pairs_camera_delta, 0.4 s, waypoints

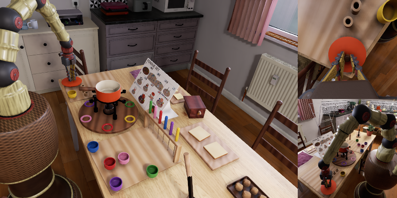R -575 -156 1678, -7 82 57, -51 46 -73, 20. Base. Camera 927, 7 -82 -57

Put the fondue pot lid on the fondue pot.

position x=+33 y=-75 z=-84 grip=-20 | base forward=+0 left=+0 turn_left=+0.0
